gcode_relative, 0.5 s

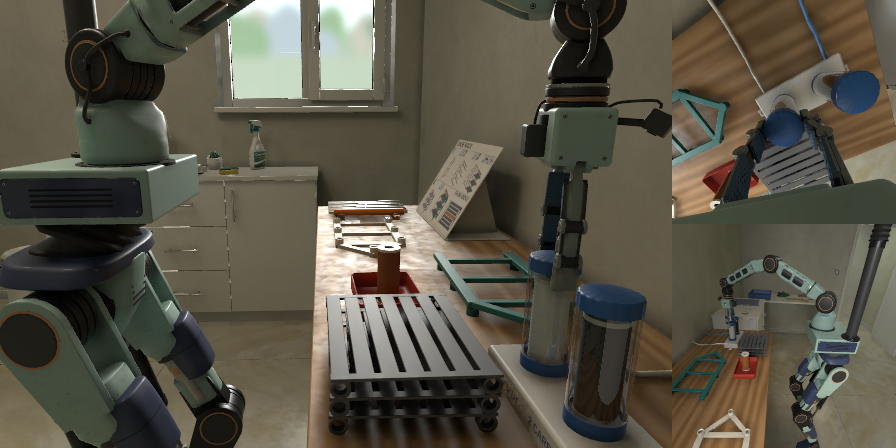R 629 -243 178, 0 1 -100, -22 -97 -1, 57. Base. Camera 351 -767 354, 2 97 -23, 100 -3 -1

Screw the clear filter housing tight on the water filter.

G91 G1 X0.0 Y0.0 Z0.0 A0.0 B0.0 C-0.3 S70.2
